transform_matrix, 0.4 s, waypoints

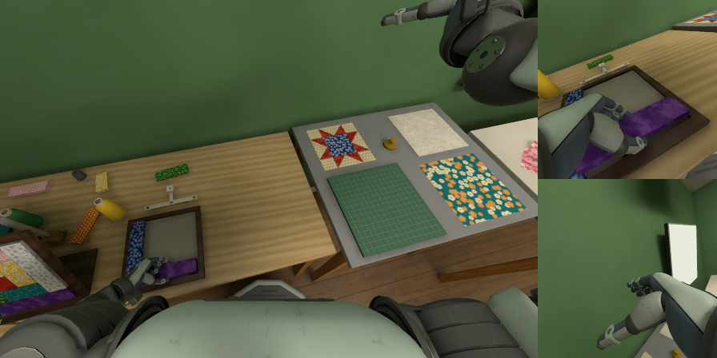R 509 -215 627, 83 45 -31, 54 -79 28, 81, tips 13 -10 103, 18 89 104, 3 90 105, -11 90 102. L 220 329 30, 5 -54 -84, -97 -23 9, 25, tips 13 -14 105, 14 -66 105, 6 -38 53, -9 -36 47. Base. Head 0 58. Camera 120 1 749, 53 0 -85, 0 -100 0
right matrix: 0.120 0.538 0.835 0.509 0.403 -0.795 0.454 -0.215 0.907 0.282 -0.312 0.627; gripper: 0.081; thumb: 0.013 -0.010 0.103; index: 0.018 0.089 0.104; middle: 0.003 0.090 0.105; ring: -0.011 0.090 0.102
left matrix: 0.240 -0.969 0.052 0.220 -0.808 -0.230 -0.542 0.329 0.537 0.088 -0.839 0.030; gripper: 0.025; thumb: 0.013 -0.014 0.105; index: 0.014 -0.066 0.105; middle: 0.006 -0.038 0.053; ring: -0.009 -0.036 0.047
base: 0.000 0.000 0.000
head: 0.001 1.014

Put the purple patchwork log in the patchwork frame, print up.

right matrix: 0.119 0.537 0.835 0.509 0.402 -0.795 0.454 -0.216 0.908 0.282 -0.311 0.627
left matrix: 0.241 -0.969 0.053 0.217 -0.809 -0.231 -0.541 0.328 0.537 0.087 -0.839 0.023; thumb: 0.013 -0.013 0.105; index: 0.013 -0.066 0.105; middle: 0.006 -0.037 0.053
head: 0.000 1.012
